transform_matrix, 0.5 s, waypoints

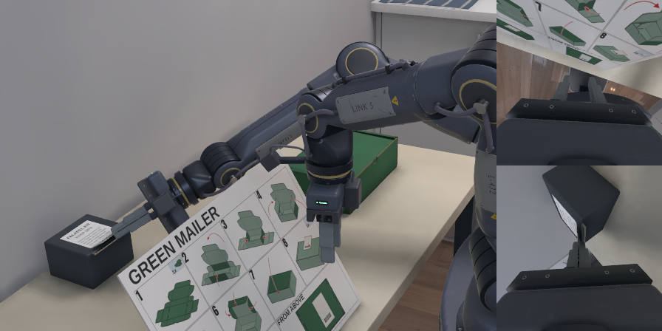R 754 98 95, 70 60 -39, -55 9 -83, 0. L 330 173 177, 0 0 -100, 9 -100 0, 36. Base. Camera 25 1186 832, 35 -83 -44, -93 -36 -6
right matrix: 0.465 -0.545 0.698 0.754 -0.794 0.092 0.600 0.098 -0.391 -0.833 -0.390 0.095; gripper: 0.000
left matrix: 0.996 0.092 0.001 0.330 0.092 -0.996 -0.002 0.173 0.001 0.002 -1.000 0.177; gripper: 0.036
base: 0.000 0.000 0.000

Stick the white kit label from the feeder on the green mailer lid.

right matrix: 0.482 -0.546 0.685 0.709 -0.783 0.082 0.616 0.061 -0.393 -0.834 -0.388 0.179
left matrix: 0.996 0.092 0.001 0.331 0.092 -0.996 -0.001 0.173 0.001 0.001 -1.000 0.177
